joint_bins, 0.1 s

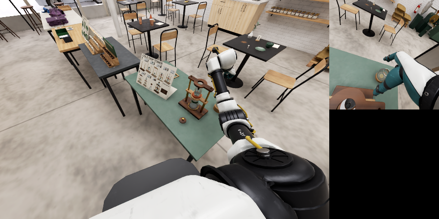R joints 36 37 75 0 -90 71, 523 -594 320, 22 2 -97, 12 -99 0, 96, tips 15 -12 123, 24 102 126, 6 107 126, -10 41 66, -21 39 60. Torso joints 426. Base. Camera 64 -32 781, 57 -21 -79, -34 -94 0

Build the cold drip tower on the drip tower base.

114 137 128 140 146 138 255 128 128 128 128 128 128 128 128 128 128 128 128 128 128 128 128 128 128 128
